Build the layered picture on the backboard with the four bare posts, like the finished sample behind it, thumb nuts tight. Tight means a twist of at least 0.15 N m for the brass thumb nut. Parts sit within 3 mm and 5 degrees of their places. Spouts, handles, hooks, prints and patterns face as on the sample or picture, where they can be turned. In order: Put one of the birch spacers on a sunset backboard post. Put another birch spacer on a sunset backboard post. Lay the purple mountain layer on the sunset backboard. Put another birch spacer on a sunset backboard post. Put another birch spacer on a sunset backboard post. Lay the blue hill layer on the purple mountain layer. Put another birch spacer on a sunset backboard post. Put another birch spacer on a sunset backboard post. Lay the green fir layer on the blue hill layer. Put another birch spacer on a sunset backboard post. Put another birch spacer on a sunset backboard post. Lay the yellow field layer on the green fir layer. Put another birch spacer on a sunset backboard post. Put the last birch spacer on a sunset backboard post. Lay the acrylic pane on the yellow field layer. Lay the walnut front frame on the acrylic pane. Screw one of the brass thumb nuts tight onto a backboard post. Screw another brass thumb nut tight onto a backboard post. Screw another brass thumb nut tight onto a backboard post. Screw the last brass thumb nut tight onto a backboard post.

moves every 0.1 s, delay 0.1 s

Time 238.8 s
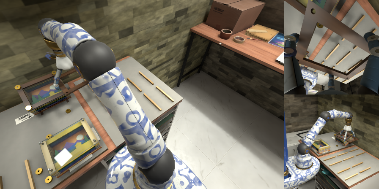C550 R417623371500600500572500569142t500410641i581545640m419545640e474548314

R503509446499502499500
R503509446499502500500
R504509446499502500500
R503508446499502499500
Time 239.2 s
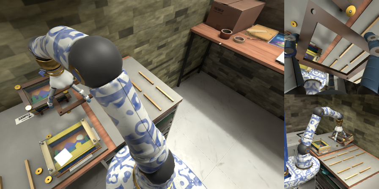C550 R419628347500600500574500567142t500410641i581545640m419545640e481539301

R502508447500502499500
R503509447500502500500
R503509446499502500500
R503509447
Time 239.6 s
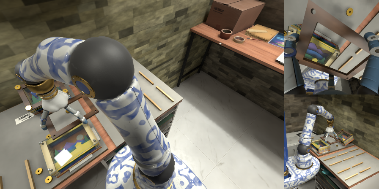C550 R420632323500600501576499565142t500410641i581545640m419545640e486535291

R503510449499502499500
R502511457
R501510468499501500500
R501508482
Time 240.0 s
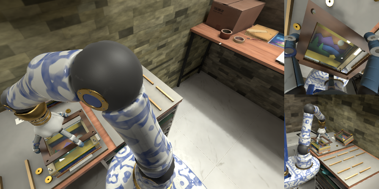C550 R421637304501600500578499563142t500410641i581545640m419545640e489533286

R501505493
R500502498
hold
hold
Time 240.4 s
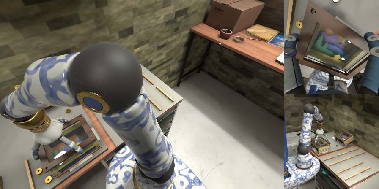C550 R421638302501600500578500563142t500410641i581545640m419545640e489534286

hold
R500500500
R500501500t499501501i490497505
R500503500t499501501
R500505500t499501501
R500507500
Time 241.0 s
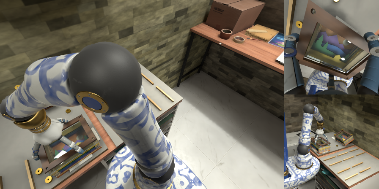C550 R421639302501600500578500563142t500410641i581545640m419545640e488534286

R500508500501500501500t499502500i491498504
R500508500t499502500
R500508500500500500500t499501500
R500506500t499501501
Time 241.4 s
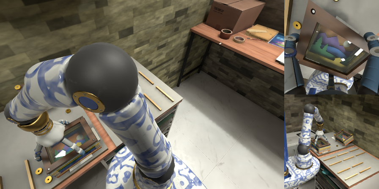C550 R421643302500600501578500563142t500410641i581545640m419545640e486534286

Rt499501501
Rt499502501
Rt499502501
R500500501t499502501
Rt499501500
Rt499501500i493498503m507499503
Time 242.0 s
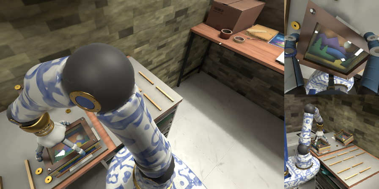C550 R421644302500600500578500563142t500410641i581545640m419545639e486534286

Ri498499501m502500501
R500499500t500499500i501500500m499500500
R500498500t500498499i501501499m499501499
Rt500497499i501501499m499501499
R500497500t500497498i502502498m498501498
R500494500i502502498m498502498
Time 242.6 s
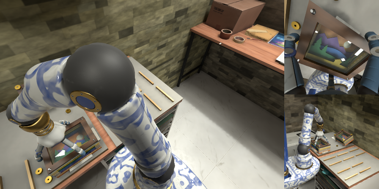C550 R421643302500600500578500563142t500408640i583546639m417546638e486534286

R501488500t500497497
R501484500t500496498i501502499
R500484500t500496498i501502499m499501499
R500488500m499501499
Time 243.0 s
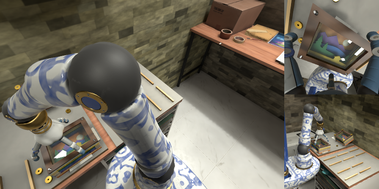C550 R421638302500600500578500563142t500404637i584548637m416548637e489533285

R500494500
Rm500501500
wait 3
Rt500504503i496498503m504498503
Rt500510507i491495507m509495507
